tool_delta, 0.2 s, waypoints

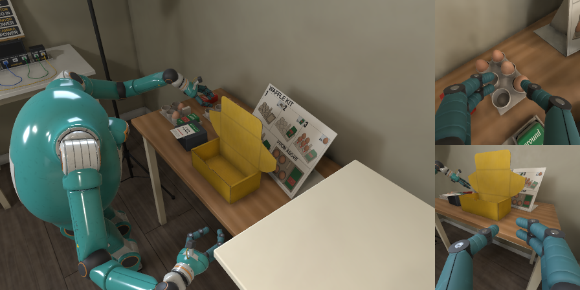R -20 805 576, 47 12 87, 88 -9 -46, 28, tips 0 -23 145, 12 22 147, -12 22 147. L -41 806 1366, 77 63 13, -1 21 -98, 45, tips 0 31 146, 12 -30 147, -12 -30 147. Base. Camera 916, 0 62 78, 100 0 0

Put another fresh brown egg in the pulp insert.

R500500500500500500501t500500500i500500500m500500500 L523493544503501499501t500500500i500501500m500500500 B500500500
